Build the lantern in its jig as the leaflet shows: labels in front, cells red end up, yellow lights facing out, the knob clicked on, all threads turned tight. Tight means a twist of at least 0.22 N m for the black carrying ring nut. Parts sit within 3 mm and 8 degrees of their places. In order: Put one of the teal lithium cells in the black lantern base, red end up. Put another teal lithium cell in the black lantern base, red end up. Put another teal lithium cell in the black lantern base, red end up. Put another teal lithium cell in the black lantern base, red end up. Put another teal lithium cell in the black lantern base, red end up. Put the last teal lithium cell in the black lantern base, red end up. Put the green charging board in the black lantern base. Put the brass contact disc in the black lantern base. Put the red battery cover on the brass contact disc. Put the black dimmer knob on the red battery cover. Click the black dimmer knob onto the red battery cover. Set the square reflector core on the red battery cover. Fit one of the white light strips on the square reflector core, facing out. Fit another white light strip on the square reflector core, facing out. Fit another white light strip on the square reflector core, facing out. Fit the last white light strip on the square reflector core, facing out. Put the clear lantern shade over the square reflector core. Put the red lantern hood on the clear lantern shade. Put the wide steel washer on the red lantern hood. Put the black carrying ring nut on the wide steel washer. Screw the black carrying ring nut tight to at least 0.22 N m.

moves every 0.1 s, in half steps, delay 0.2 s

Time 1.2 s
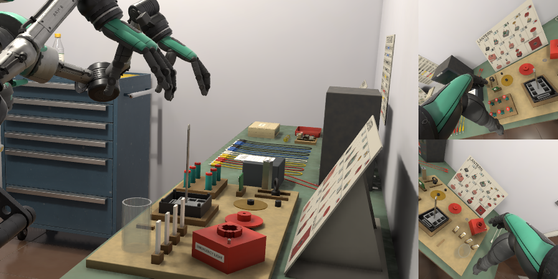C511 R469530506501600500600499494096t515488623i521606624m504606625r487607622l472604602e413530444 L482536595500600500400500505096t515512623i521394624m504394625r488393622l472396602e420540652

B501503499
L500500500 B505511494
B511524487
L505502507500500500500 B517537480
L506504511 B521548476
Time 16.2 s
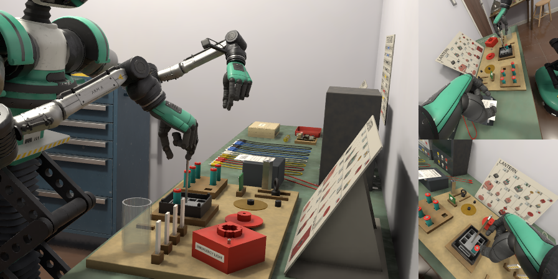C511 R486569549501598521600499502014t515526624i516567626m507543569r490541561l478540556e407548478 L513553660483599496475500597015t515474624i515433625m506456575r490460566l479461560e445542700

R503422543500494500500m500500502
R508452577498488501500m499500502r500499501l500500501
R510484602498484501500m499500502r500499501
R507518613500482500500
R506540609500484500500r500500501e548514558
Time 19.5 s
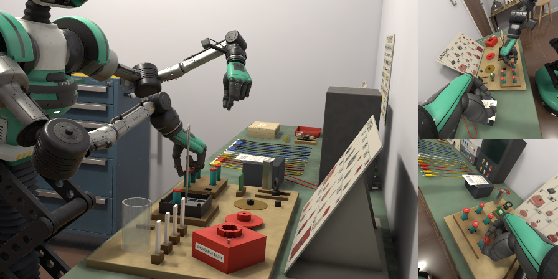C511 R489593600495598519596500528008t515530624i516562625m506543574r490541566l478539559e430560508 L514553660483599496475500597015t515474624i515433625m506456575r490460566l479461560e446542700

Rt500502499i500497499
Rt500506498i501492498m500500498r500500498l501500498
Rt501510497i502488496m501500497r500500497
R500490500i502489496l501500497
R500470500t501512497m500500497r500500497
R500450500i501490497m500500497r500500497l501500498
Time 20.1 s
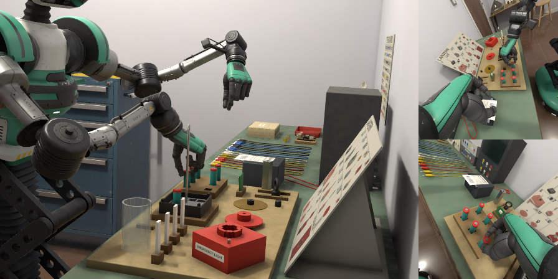C511 R489593600495598519596500528006t515531624i516560625m506543572r490541564l479539558e430560508 L514553660483599496475500597015t515474624i515433625m506456575r490460566l479461560e446542700

R500442500m500500497r500500497l500500498
R500440500m500500497r500500497l500500498
R498442501
R500440500i502489496m500500497r500501497l500501498
R500442500
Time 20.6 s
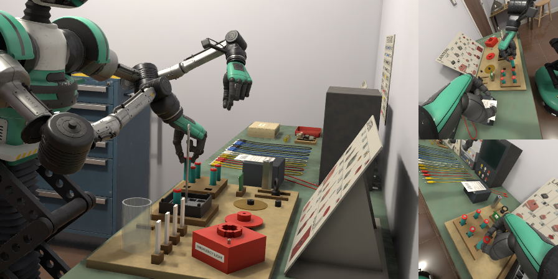C511 R489582600495598519596500528005t516532624i516560625m507544568r490540560l479539555e432557508 L514553660483599496475500597015t515474624i515433625m506456575r490460566l479461560e446542700

R500440500m500500497l500501498e520472502
R500442500m500501498r499501498
R500442500
R500442500m500501499r500501499l500501499
R500442500
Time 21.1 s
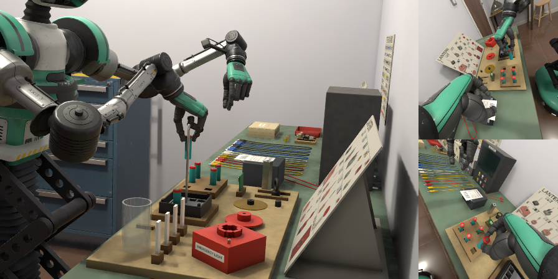C511 R489569600495598519596499528005t516532624i516560625m507544564r490541557l478541552e437551509 L514553660483599496475500597015t515474624i515433625m506456575r490460566l479461560e446542700

R500442500
R500442500
R500442500
R500440500
R500442500e516458503
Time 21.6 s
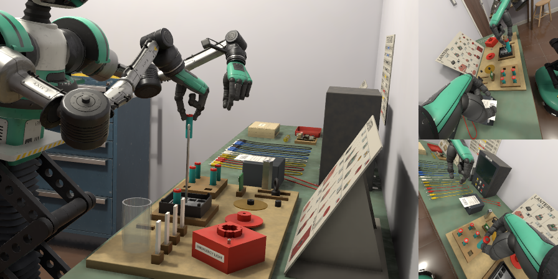C511 R489553600495598519596500528006t516532624i516560625m507545563r490542556l478542551e441545512 L514553660483599496475500597015t515474624i515433625m506456575r490460566l479461560e446542700

R498442494500498500500e514448491
R496444487500496500500e509448482
R489450466500490500500
R480456437500482500500
R474466412500476500500
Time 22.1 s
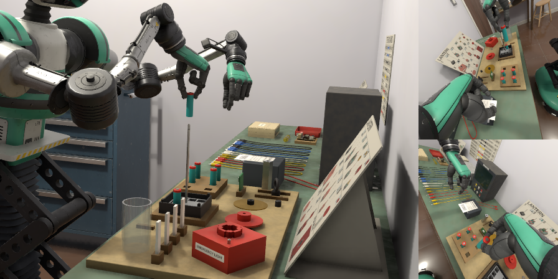C511 R489539599494598519596500529006t516532624i516560625m507545563r490542556l478542551e445534511 L514553660483599496475500597015t515474624i515433625m506456575r490460566l479461560e446542700

R473472397500470500500
R483474390501468502500
R497474387501466502500
R517474389499466503500
R533476393499468503500
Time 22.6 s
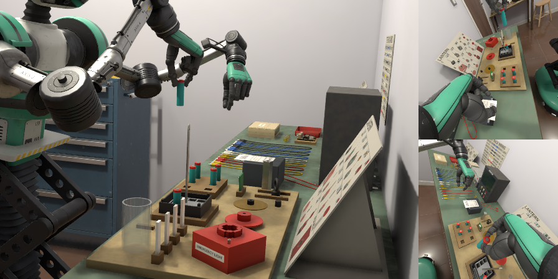C511 R483530578491598518588499548006t516532624i516560625m507545563r490542556l478542551e437534496 L513553660483599496475500597015t515474624i515433625m506456575r490460566l479461560e446542700

R540490403500470500500
R536516417500474500500
R525550441498482501500
R512574471
R504590492500498500500
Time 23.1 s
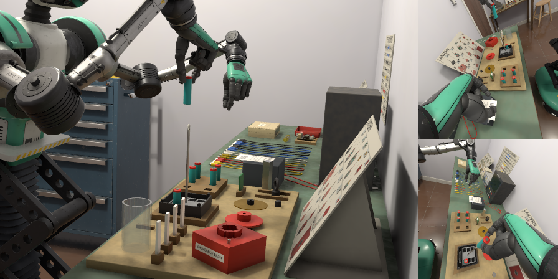C511 R490527553486598515572500570006t516532624i516560625m507545563r490542556l478542551e430534489 L514553660483599496475500597015t515474624i515433625m506456575r490460566l479461560e446542700

R498594501
R498596501
R498596501
R500596500
R500594500
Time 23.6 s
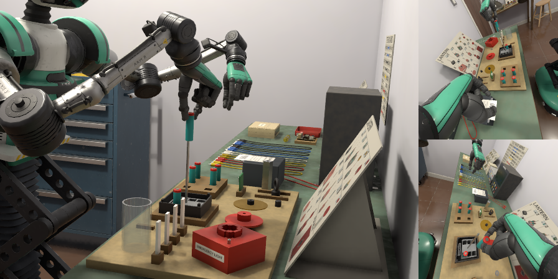C511 R492548549485598514569500572006t516532624i516560625m507545563r490542556l478542551e423545486 L514553660483599496475500597015t515474624i515433625m506456575r490460566l479461560e446542700

R501594502
R500594500
R498588501
R497572499
R500548500
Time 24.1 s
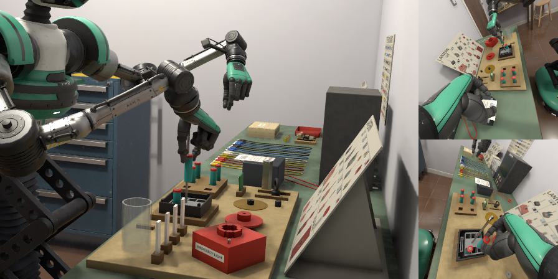C511 R492573549485598513569501572006t516532624i516560625m507545563r490542556l478542551e415554486 L514553660483599496475500597015t515474624i515433625m506456575r490460566l479461560e446542700

R500522500
hold
hold
hold
hold
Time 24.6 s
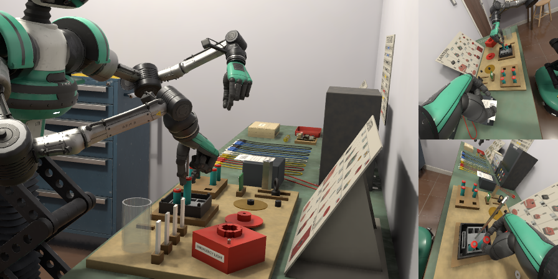C511 R492584549485598513569500572006t516532624i516560625m507545563r490542556l478542551e412558486 L514553660483599496475500597015t515474624i515433625m506456575r490460566l479461560e446542700

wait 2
R498500501
R497504499
R497508499
R497510499
R498518501
R500524500
R501528502
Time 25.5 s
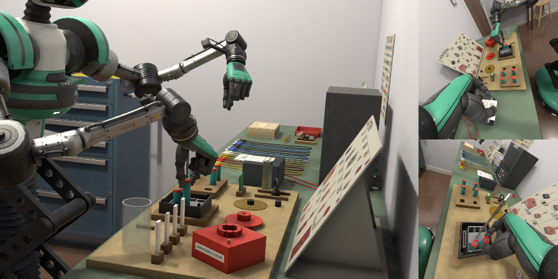C511 R491585548485598513569500572006t516532624i516560625m507545563r490542556l478542551e411558486 L514553660483599496475500597015t515474624i515433625m506456575r490460566l479461560e446542700

R500526500
R498518501
hold
R500500500
hold
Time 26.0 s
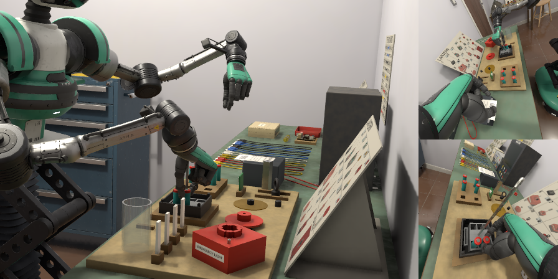C511 R491591549485598513569500572006t516532624i516560625m507545563r490542556l478542551e410560487 L514553660483599496475500597015t515474624i515433625m506456575r490460566l479461560e446542700

hold
R500498500t501506499i501495499
R500496500t501500500i500499500
Rt500499500i500501500
R500492500t500498500i500501500
R503474503t500498500i500502500
R511454509500502500500t500498500i500503500
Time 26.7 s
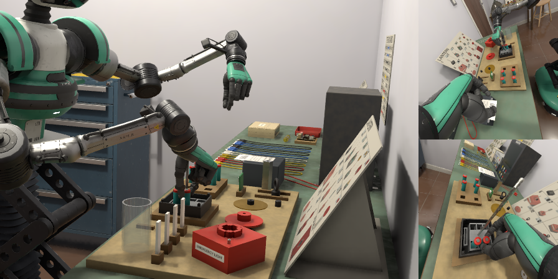C511 R491591549485598513569500572008t516530625i516561626m507545563r490542556l478542551e410560487 L514553660483599496475500597015t515474624i515433625m506456575r490460566l479461560e446542700

R540452531500506500500t499496500i499505500m500499504r500500503l500499503
R569464551500508500500t499497500i499505500r500499504
R589474568500510500500m500499508r500498507l501498506
R590480572500512500500
R581484583499514498500m499501504r500499504l500500503
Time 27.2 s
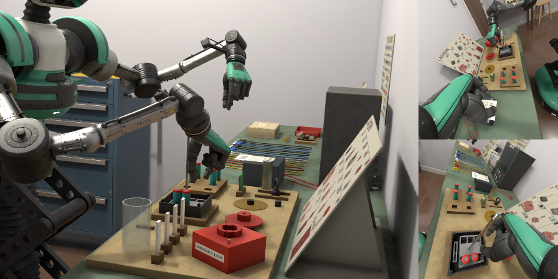C511 R501582556486598514572500570015t515526625i515567626m507544566r490541559l478541554e419558492 L513553660484599496475500597015t515474624i515433625m506456575r490460566l479461560e446542700

R566486592499514498500m499500502l500500502
R538492605499514498500m500500502r500500502
R513498611499514498500m500500502
R484504614501514497500m500500502l500500501
R464508610501514497500
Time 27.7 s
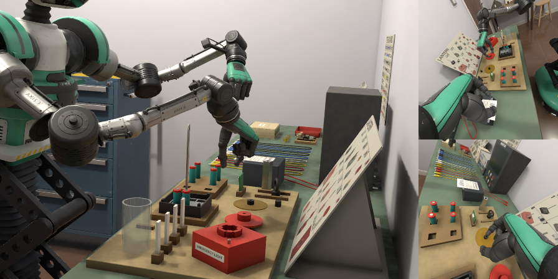C511 R517579578487598516579501561015t515525625i515568626m506543572r490540565l478539559e436554510 L514553660483599496475500597015t515474624i515433625m506456575r490460566l479461560e446542700

R453512608499512498500
R453514601499510498500
R465526574500508500500
R481536540
R494530513
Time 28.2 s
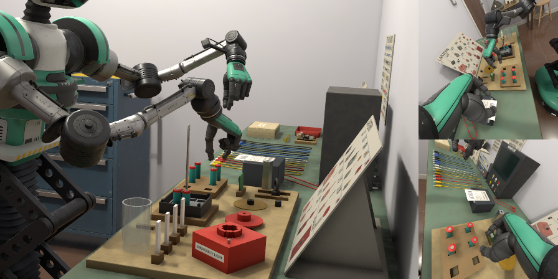C511 R508581605490598517585500553015t515525625i515568626m506543574r490540566l478540559e438557522 L513553660483599496475500597015t515474624i515433625m506456575r490460566l479461560e446542700

hold
hold
hold
hold
hold
hold
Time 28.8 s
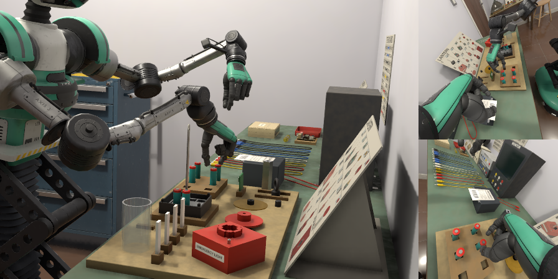C511 R507586608490598517585500552015t515525625i515568626m506543574r490540566l478540559e437560525 L514553660483599496475500597015t515474624i515433625m506456575r490460566l479461560e446542700

R498514501
R498526501
R498534501
R500528500
R499516498
hold
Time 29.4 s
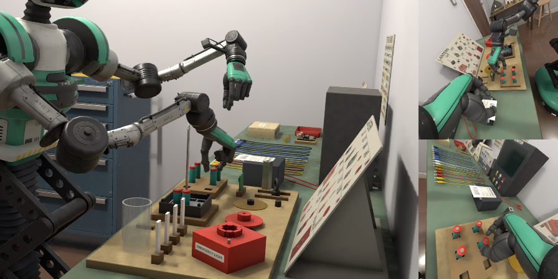C511 R506591608490598517585500552015t515525625i515568626m506543574r490540566l478540559e436562525 L514553660483599496475500597015t515474624i515433625m506456575r490460566l479461560e446542700

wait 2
Rt500506500i500494500
hold
R500500500t500506500i500493500
Rt500505500i501493500
Rt500505500i501493500
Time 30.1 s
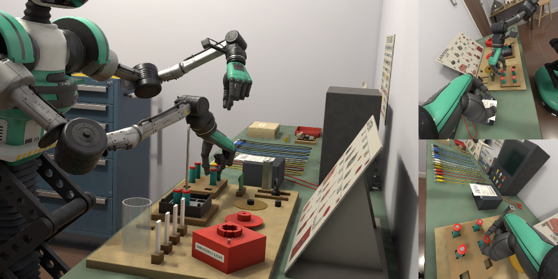C511 R506593608490598517585500552009t515530625i515564626m506543574r490540566l478540559e435562525 L514553660483599496475500597015t515474624i515433625m506456575r490460566l479461560e446542700

Rt500504498i501495498
Rt500508497i501492496m500500498r500500498l501500498
Rt501513496i502488495m500500497r500500497
R500488500i502489496m500500497l501500497
R500468500m500500497r500500497
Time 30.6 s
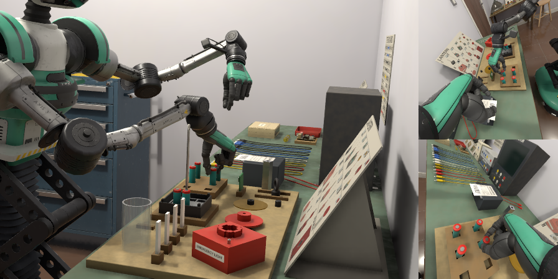C511 R506593608490598517585500552005t515531624i516560626m506543574r490540565l479540559e435562525 L514553660483599496475500597015t515474624i515433625m506456575r490460566l479461560e446542700

R499448498m500500497r500500497l500500498e513478494
R499440496m500500497r500500497l500500498
R503444482500496500500
R509450461500490500500t502511496m500500497r500500497l500501498
R516464432500484500500
